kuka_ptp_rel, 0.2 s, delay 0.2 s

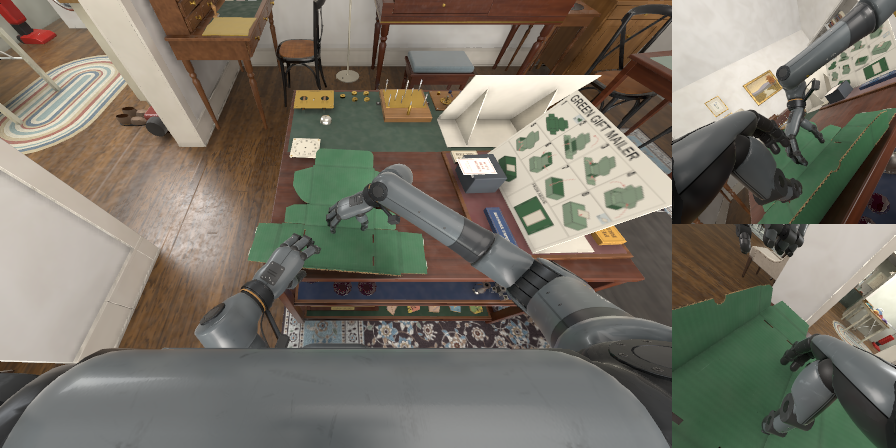R joints 29 35 -46 100 70 -65 -44, 496 -39 846, 0 0 -100, 1 100 0, 77, tips 16 1 124, 28 93 125, 6 95 125, -17 93 121. L joints -41 38 -39 137 -42 -15 46, 339 68 947, 48 -29 -83, -72 40 -56, 50, tips 17 -14 124, 27 -80 125, 6 -80 125, -16 -80 121. Torso joints 722. Base. Head 0 58. Camera 120 -1 1468, 53 0 -85, 0 -100 0

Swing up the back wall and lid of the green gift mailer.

R: PTP_REL {A1 -1.88, A2 1.04, A3 0.65, A4 2.26, A5 -2.01, A6 1.20, A7 3.27}
R: GRIP(93.0)
R: SET_thumb({thumb_x 0.3, thumb_y -0.9, thumb_z -0.3})
R: SET_ring({ring_x -0.3, ring_y 1.3, ring_z 0.1})
L: PTP_REL {A1 5.01, A2 5.75, A3 -0.37, A4 1.96, A5 2.62, A6 -5.16, A7 4.97}
L: GRIP(62.5)
